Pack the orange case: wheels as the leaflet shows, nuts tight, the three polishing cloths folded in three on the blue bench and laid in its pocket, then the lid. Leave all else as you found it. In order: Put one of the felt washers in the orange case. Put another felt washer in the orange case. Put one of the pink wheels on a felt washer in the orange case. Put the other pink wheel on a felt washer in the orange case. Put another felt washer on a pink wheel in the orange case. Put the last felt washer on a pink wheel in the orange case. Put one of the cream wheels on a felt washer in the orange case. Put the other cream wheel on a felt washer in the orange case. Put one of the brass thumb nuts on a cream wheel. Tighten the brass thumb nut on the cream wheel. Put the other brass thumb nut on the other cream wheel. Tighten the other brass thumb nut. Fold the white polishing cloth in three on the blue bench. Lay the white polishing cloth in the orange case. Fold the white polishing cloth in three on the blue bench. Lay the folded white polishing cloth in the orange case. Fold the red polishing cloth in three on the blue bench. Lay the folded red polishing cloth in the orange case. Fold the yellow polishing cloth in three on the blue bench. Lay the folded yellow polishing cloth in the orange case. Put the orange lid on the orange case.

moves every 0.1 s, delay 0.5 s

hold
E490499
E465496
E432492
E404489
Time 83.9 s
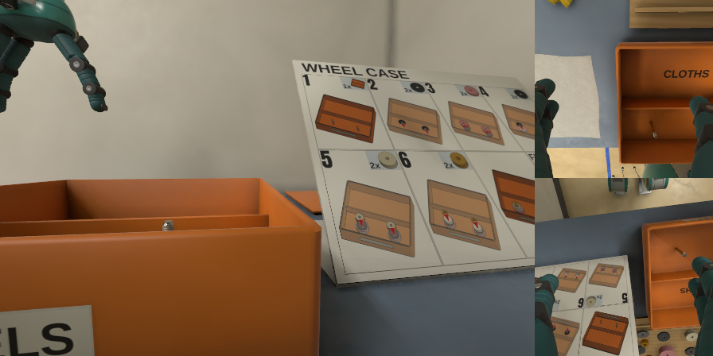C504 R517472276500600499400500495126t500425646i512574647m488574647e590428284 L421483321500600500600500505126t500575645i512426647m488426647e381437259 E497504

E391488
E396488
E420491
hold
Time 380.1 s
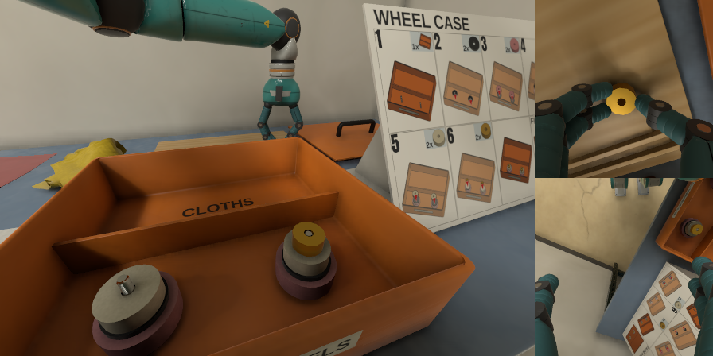C530 R545466244499600499430500572126t500425646i512574647m488574647e595435196 L508544376500600500598500480021t500519644i512481646m488481646e446480335 E545530

L495477492
L491478485
L487480479
L484482474
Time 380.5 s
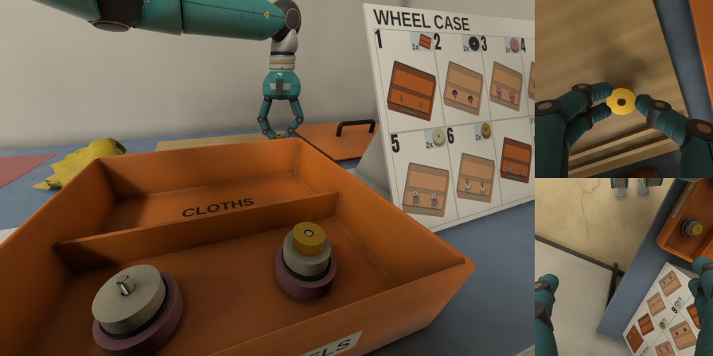C530 R545466244499600499430500572126t500425646i512574647m488574647e595435196 L508538376500600500598500480021t500519644i512481646m488481646e445477335 E545530

L484483472
L484484472
L484484472
L485486471
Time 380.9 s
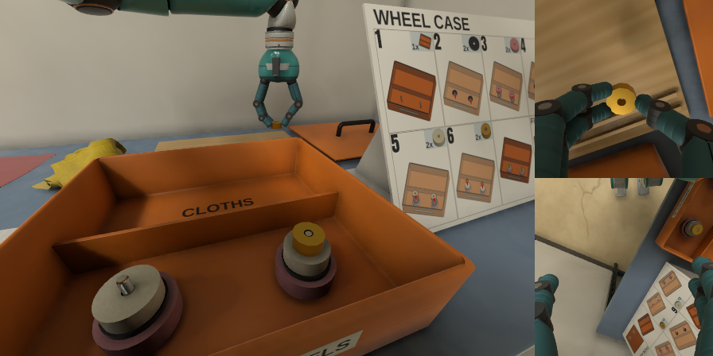C530 R545466244499600499430500572126t500425646i512574647m488574647e595435196 L505529369500600500598500480021t500519644i512481646m488481646e437472335 E545530

L489487470
L495491468
L501495466
L505498465500500500500
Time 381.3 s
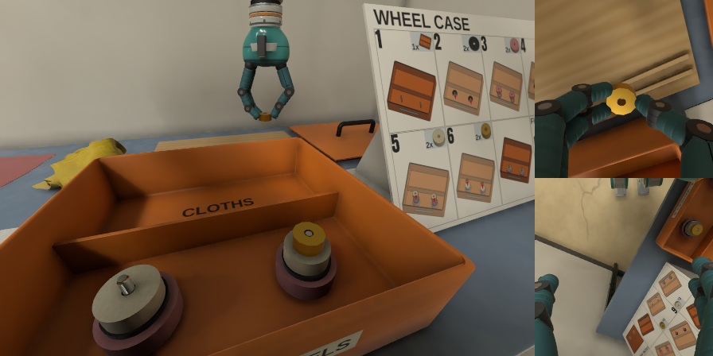C530 R545466244499600499430500572126t500425646i512574647m488574647e595435196 L498522358500600500598500480021t500519644i512481646m488481646e429469335 E545530

L507499465
L507499467
L506499470
L505500476
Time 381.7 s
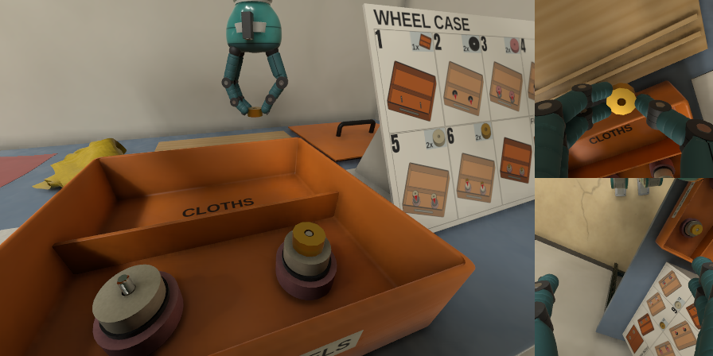C530 R545466244499600499430500572126t500425646i512574647m488574647e596435196 L494518344500600500598500480021t500519644i512481646m488481646e421464333 E545530

L504500480
L503500485
L502499490
L501500495
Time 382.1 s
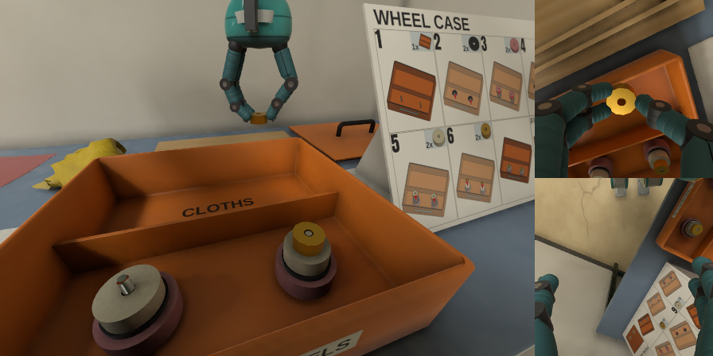C530 R545466244499600499430500572126t500425646i512574647m488574647e595435196 L497517328500600500598500480021t500519644i512481646m488481646e422465333 E545530

hold
hold
hold
B496502500
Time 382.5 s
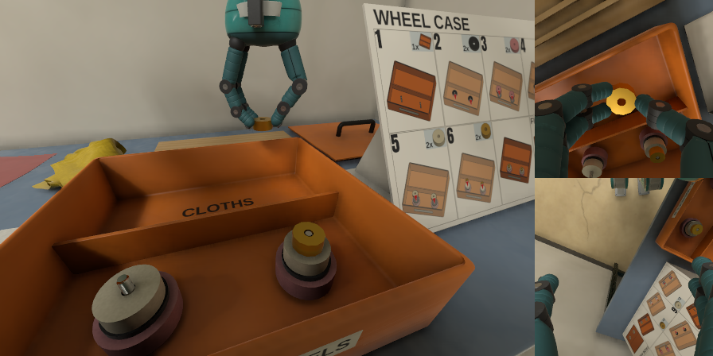C530 R545466244499600499430500572126t500425646i512574647m488574647e595435196 L498517321500600500598500480021t500519644i512481646m488481646e424465334 E545530

B486506500
B473512501
B460517501
B452520501
B449522501
